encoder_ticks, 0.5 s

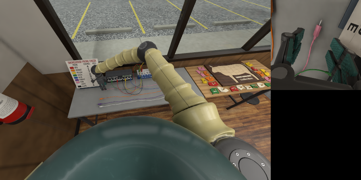R joints 91 -8 57 70 -76 -59 -21, 733 269 60, 0 0 -100, 100 8 0, 58. Torso joints 813. Base. Head -6 55. Camera 122 -7 830, 57 -6 -82, -10 -99 0
3084,1960,2692,2845,1184,1377,1805,58,813,0,0,2048,1983,2677

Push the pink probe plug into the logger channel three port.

3055,1947,2679,2817,1174,1391,1763,28,808,0,0,2048,1981,2676
